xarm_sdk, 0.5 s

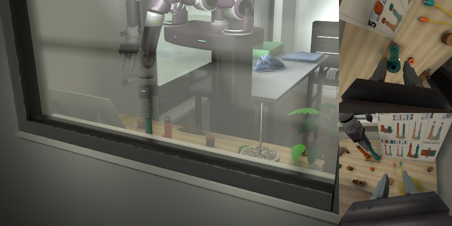R 330 -241 270, 61 42 -67, 56 -83 -1, 38. L 468 55 157, 0 0 -100, -83 -56 -1, 44. Base. Camera 1567 1337 766, -65 -68 -34, -72 70 -3
right.set_servo_cartesian([330.1, -240.9, 269.9, -179.2, -47.8, 33.7])
right.set_gripper_position(342)
left.set_servo_cartesian([467.8, 54.9, 156.6, -179.7, 0.1, -56.1])
left.set_gripper_position(399)
base.move(0.0, 0.0, 0.0)

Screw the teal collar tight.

right.set_servo_cartesian([329.9, -241.1, 269.9, -179.4, -47.8, 33.8])
left.set_servo_cartesian([468.3, 55.4, 157.0, -179.7, -0.2, -31.5])
left.set_gripper_position(200)
